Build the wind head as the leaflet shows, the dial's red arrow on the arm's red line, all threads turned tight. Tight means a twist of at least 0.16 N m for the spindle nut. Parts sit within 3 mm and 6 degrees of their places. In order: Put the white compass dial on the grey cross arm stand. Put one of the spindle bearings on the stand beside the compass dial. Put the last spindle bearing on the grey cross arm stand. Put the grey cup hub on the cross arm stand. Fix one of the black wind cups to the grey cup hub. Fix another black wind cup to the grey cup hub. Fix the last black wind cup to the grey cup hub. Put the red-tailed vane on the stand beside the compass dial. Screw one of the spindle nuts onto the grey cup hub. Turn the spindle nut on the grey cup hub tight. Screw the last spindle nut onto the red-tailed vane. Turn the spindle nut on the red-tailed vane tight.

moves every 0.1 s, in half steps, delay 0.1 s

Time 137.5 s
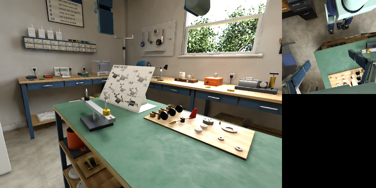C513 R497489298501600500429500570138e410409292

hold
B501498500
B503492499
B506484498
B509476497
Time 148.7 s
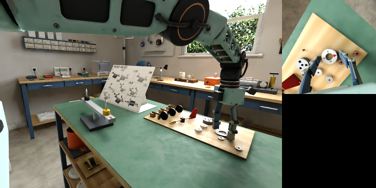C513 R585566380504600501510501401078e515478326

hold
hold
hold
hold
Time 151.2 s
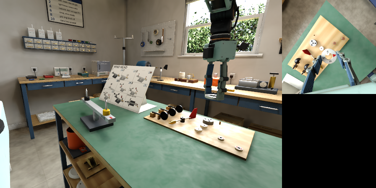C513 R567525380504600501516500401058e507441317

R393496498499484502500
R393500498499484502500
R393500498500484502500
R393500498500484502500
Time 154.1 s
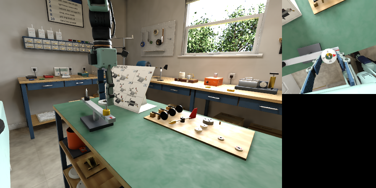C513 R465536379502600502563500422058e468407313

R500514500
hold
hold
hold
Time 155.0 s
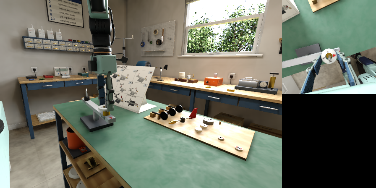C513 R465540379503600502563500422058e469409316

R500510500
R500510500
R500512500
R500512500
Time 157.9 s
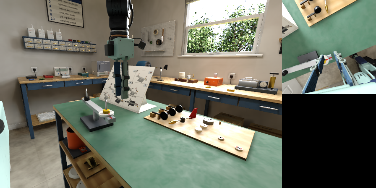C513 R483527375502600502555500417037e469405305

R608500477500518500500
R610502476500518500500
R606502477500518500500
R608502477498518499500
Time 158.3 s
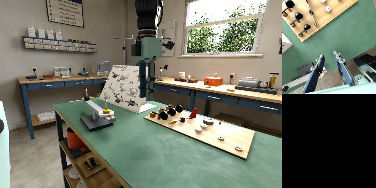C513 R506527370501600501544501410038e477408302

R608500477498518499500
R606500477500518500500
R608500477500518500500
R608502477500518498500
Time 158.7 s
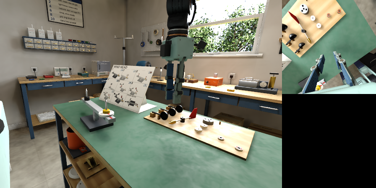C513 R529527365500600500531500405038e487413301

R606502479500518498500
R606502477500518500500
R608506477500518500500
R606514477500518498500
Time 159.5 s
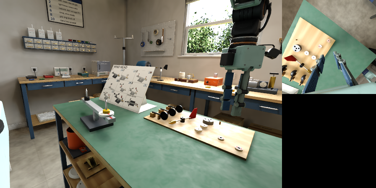C513 R574534356499600499505499400038e509435303

R545590491
R526586496501500498500
R510570500
R502548500
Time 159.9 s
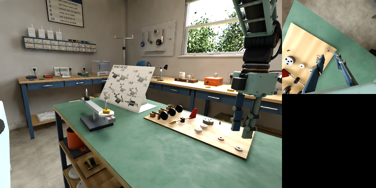C513 R583552354499600500504500400038e517450306

R500532500
R500516500
R498508500
R500504500
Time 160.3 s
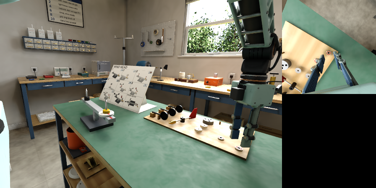C513 R583558354500600500504500400038e518454306

hold
hold
hold
R504514501
R511528502
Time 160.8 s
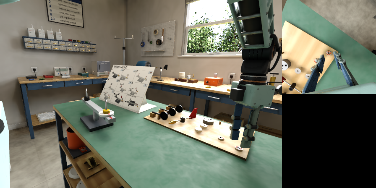C513 R583559354500600500504500400037e518455306

R508532500
R502524500
R498512500
hold
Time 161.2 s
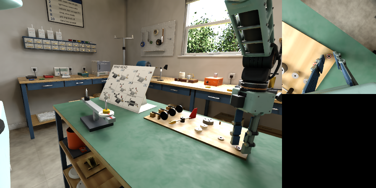C513 R584564354500600500504500400037e519459307

hold
R500500500500500500472
hold
hold
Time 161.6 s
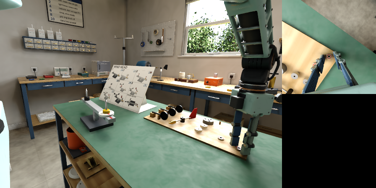C513 R584565354500600500504500400035e519459307

hold
hold
hold
hold
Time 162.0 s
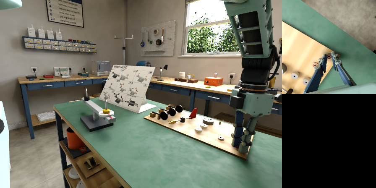C513 R584565354500600500504500400019e519459307

hold
R502482500
R502462500
R500438500
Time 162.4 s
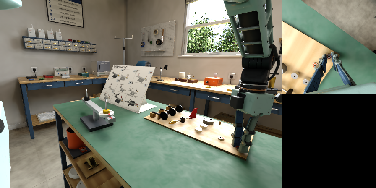C513 R584564354500600500504500400019e519458307

R498424500
R496406501
R488398503
R471400507
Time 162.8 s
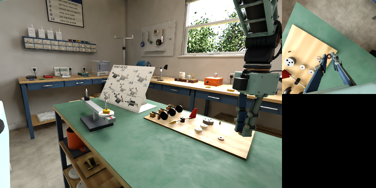C513 R584545354501600500504500400019e515446305

R451408511
R427432515
R410450519
R398474522
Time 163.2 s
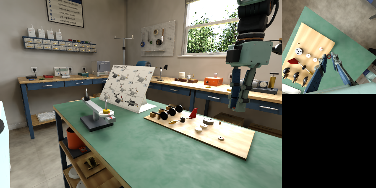C513 R574528356501600500504500400019e508434303

R396488522
R396498522
R392498523
R390498524
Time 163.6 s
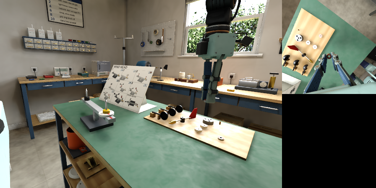C513 R551525361501600500504500400019e496421302

R392498523
R396500522
R394500523
R394500523
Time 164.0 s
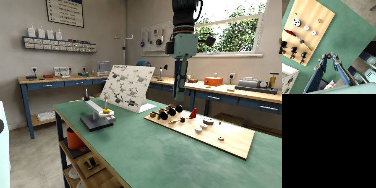C513 R528525366501600500504500400019e485412303

R396498522
R392500523
R392500523
R392500523
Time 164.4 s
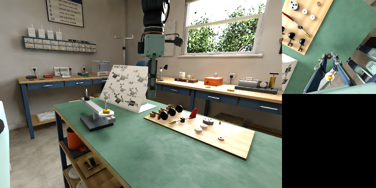C513 R505525371501600500504500400019e474407304

R394498523
R396498520
R400500521
R414504518
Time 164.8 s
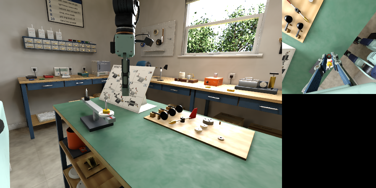C513 R479525376501600500504500400019e464403307

R429506514
R455510510
R475514506
R490512502
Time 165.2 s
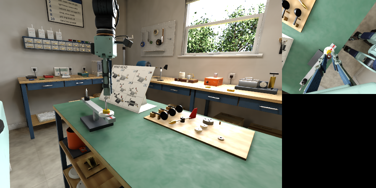C513 R466526379500600500504500400019e462403309

R496506501
hold
hold
hold
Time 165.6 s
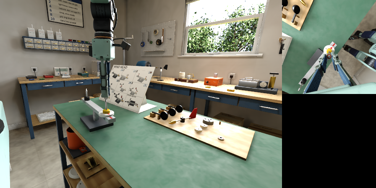C513 R465528379500600500504500400019e462404310

R500502500
R500506500
R500508500
R502510500
R500510500
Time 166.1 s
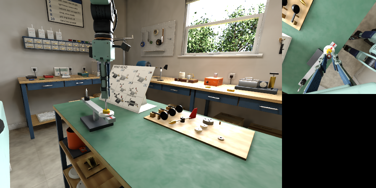C513 R465529379500600500504500400019e462404311

R500510500
R500510500
R500510500
R500512500
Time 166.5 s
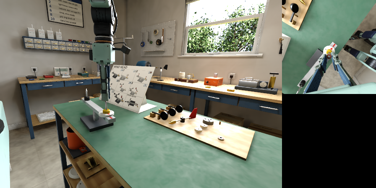C513 R465531379500600500504500400019e463405312

R500512500
R500510500
R500510500
R500512500
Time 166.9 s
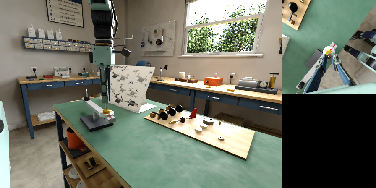C513 R465534379500600500504500400019e464406313

R498510500
R498510500
R500510500
R500512500
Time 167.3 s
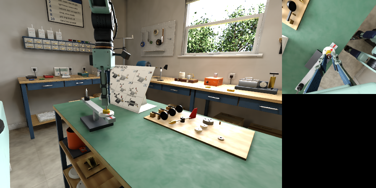C513 R465536379500600500504500400019e465407315

R500512500
R500512500
R500510500
R498510500
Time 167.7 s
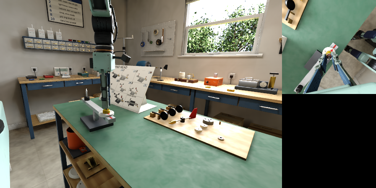C513 R465539379500600500504500400019e466407316

R500510500
R500512500
R500512500
R500510500
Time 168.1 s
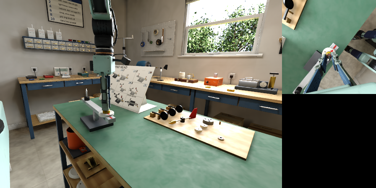C513 R465541379500600500504500400019e467409318

R500500500
hold
hold
hold
hold
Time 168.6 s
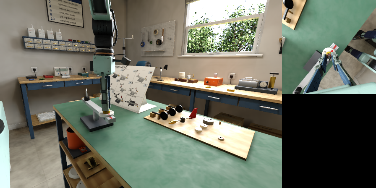C513 R465541379500600500504500400019e467408318

hold
R500500500500500500517
hold
hold
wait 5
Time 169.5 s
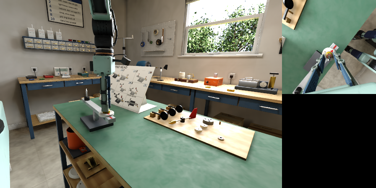C513 R465541379500600500504500400036e467408318

R500496500
R500478500
R502458501
R516440500
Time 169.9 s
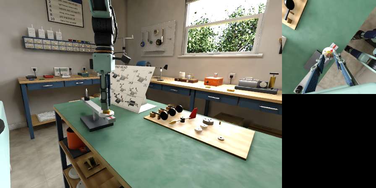C513 R465536379500600500504500400036e465407315

R538438497
R570456494
R595484492
R611498493500502500500
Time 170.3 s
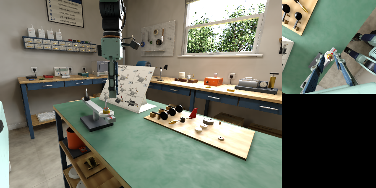C513 R479527378500600500504500400036e467405309

R609502491
R608502489
R609502491500502500500
R607502491
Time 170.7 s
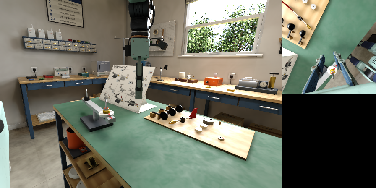C513 R499527376499600500503500400036e474408308

R609500491500502498500
R607500491
R607500491
R607502491
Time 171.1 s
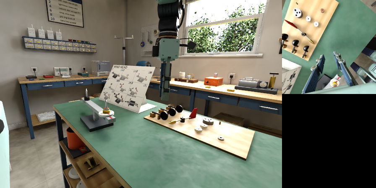C513 R523527374499600500502500400036e485414308

R611502491500502498500
R609502491
R609506491
R607514491501502498500
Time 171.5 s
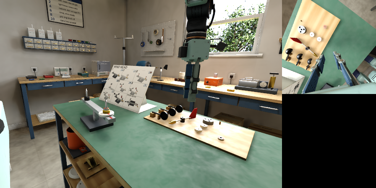C513 R549527372499600499501499400036e498425309

R605526492
R595542494
R585560495
R567578495
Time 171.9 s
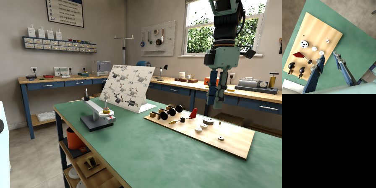C513 R570536370499600500500500400036e510441313

R549588497
R527586500
R511574502
R502552501
